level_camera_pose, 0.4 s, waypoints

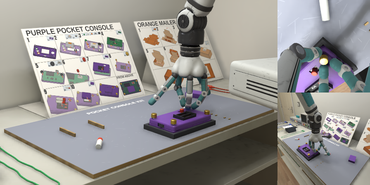R 157 363 1293, 0 100 0, 54 0 -84, 22, tips 0 -19 147, 113 -37 129, 11 16 146, -11 16 147, -110 -36 132. Base. Camera 424, 1 25 97, 100 -2 0
R539591573500600500554500416022t500500500i500500500m500500500r500500500l500500500 B500500500

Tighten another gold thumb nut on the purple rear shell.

R539591573500600500545500411000t500508500i500500499m496494500r504493500l497499497
